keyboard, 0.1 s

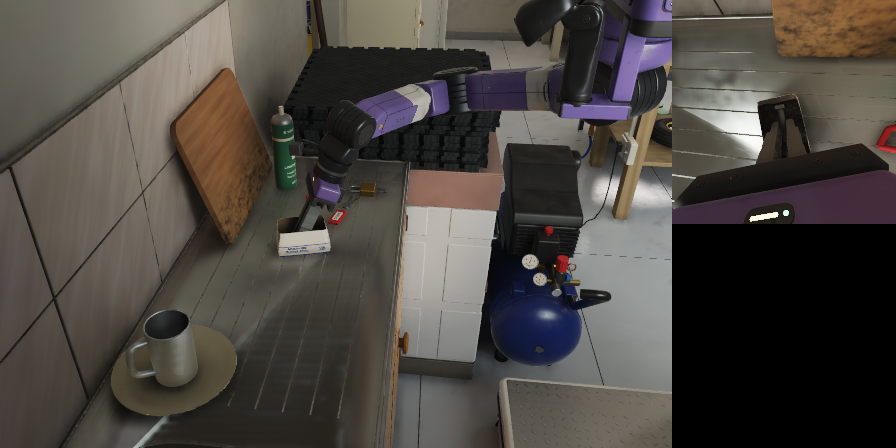R -87 707 1082, -42 91 -6, -15 0 99, 11. Camera 1550, -1 54 84, 100 2 0

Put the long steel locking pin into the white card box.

> z12
